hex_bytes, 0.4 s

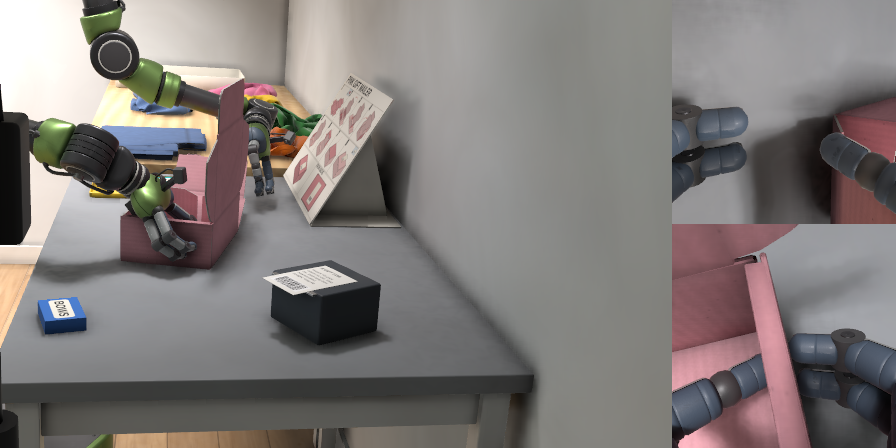R -208 476 1415, 65 74 -15, -24 1 -97, 8, tips 0 -13 130, 12 11 131, -12 13 131. L -124 447 1785, 18 69 -70, -18 -68 -72, 40, tips 0 29 129, 12 -28 131, -12 -28 131. Base. Camera 1284, 2 28 96, 100 -7 0

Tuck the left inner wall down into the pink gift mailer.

7A97FE85E800800800FFF8008297D98007E47DE8007C67E87FD8017FC800800800AF5800800800800800800800800800800800800
